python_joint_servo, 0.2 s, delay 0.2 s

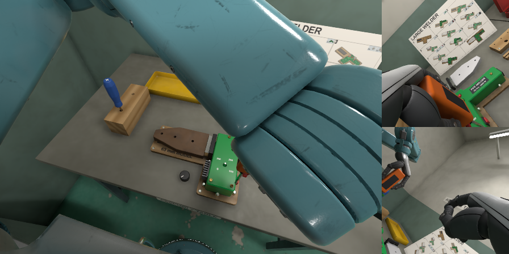R joints -20 49 47 105 145 -72 -76, 378 -387 976, 45 68 -58, 32 49 81, 0, tips 33 78 94, 29 110 121, 5 40 64. L joints 127 -1 -91 126 79 -96 126, 345 -49 989, 1 -1 -100, -100 1 -1, 35, tips 13 -20 123, 24 -70 125, 6 -71 125. Torso joints 220. Base. Head 16 53. Camera 176 20 1264, 57 16 -80, 28 -96 0
right.servo_j([-0.357, 0.852, 0.815, 1.840, 2.538, -1.265, -1.327])
right.gripper.move(0.000)
right.move_thumb(0.033, 0.078, 0.094)
right.move_index(0.029, 0.110, 0.121)
right.move_middle(0.005, 0.040, 0.064)
left.servo_j([2.220, -0.010, -1.582, 2.199, 1.385, -1.682, 2.199])
left.gripper.move(0.035)
left.move_thumb(0.013, -0.020, 0.123)
left.move_index(0.024, -0.070, 0.125)
left.move_middle(0.006, -0.071, 0.125)
torso.move(0.220)
base.move(0.000, 0.000, 0.000)
head.move(0.280, 0.932)

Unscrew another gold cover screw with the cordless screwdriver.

right.servo_j([-0.356, 0.852, 0.813, 1.838, 2.537, -1.265, -1.328])
right.move_thumb(0.033, 0.078, 0.095)
right.move_index(0.029, 0.109, 0.122)
left.servo_j([2.206, -0.087, -1.596, 1.951, 1.351, -1.642, 2.034])
left.gripper.move(0.020)
left.move_thumb(0.020, -0.063, 0.107)
left.move_index(0.021, -0.048, 0.118)
left.move_middle(0.005, -0.048, 0.116)
head.move(0.282, 0.930)
